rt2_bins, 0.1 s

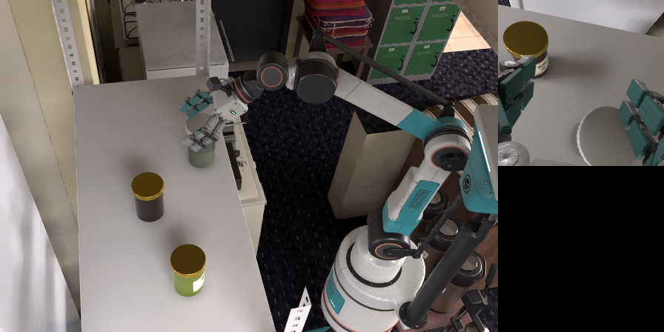R 616 -169 553, 75 -7 -66, -9 -100 0, 101. Camera 772 734 1502, -22 -61 -76, -97 25 8

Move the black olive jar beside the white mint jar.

0 137 142 121 128 125 132 40
